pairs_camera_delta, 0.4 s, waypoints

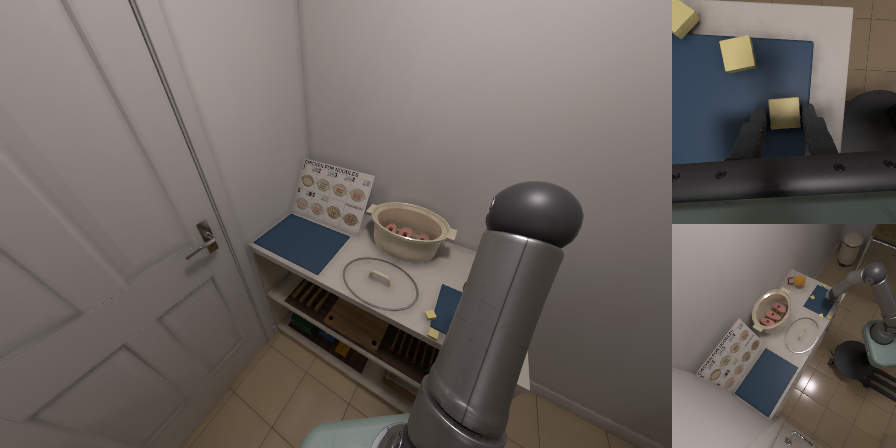R 464 363 693, 37 82 44, -39 57 -73, 36. Base. Head -5 38. Camera 740, 0 -79 -62

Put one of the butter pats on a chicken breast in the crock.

position x=+0 y=-6 z=-5 grip=-9 | base forward=+0 left=+0 turn_left=+0.0 | head pan=+0.1 tilt=-0.2
